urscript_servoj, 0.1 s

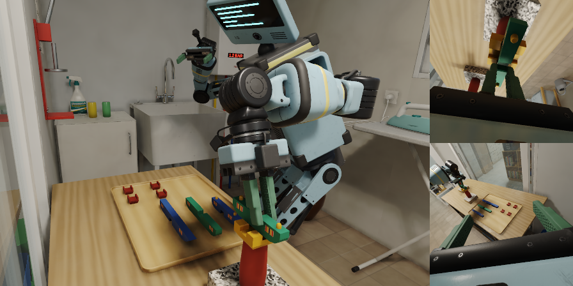R joints 92 35 -26 134 -101 73 24, 421 -56 1193, 41 85 -33, 90 -44 -4, 110. L joints 93 89 -62 72 -114 93 -89, 358 780 943, -13 36 -93, -94 -34 0, 17. Torso joints 392. Base. Camera 507 1177 1179, -15 -95 -27, -99 15 4
servoj([1.6124, 0.6078, -0.4612, 2.3457, -1.7624, 1.2827, 0.4248]) # right
rq_move(0) # right
servoj([1.6147, 1.5571, -1.0744, 1.2513, -1.9820, 1.6257, -1.5551]) # left
rq_move(216) # left
set_torso([0.392])
set_base([0.000, 0.000, 0.0000])

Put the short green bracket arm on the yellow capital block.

servoj([1.6039, 1.5572, -1.0813, 1.2510, -1.9759, 1.6101, -1.5487]) # left
rq_move(255) # left
set_base([0.000, 0.000, 0.0001])
